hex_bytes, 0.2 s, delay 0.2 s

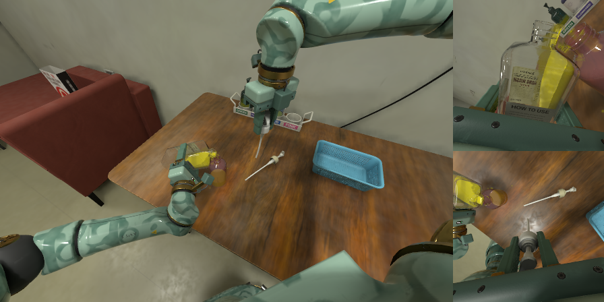R 97 276 334, 0 100 -1, 86 0 51, 30. L -124 424 364, -4 4 100, 35 94 -2, 72. Base. Head -20 48. Camera 555, 0 74 67, 100 0 0

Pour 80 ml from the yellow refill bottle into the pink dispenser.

800800800800800800C8F76D81D8127B1802577657800800800800800
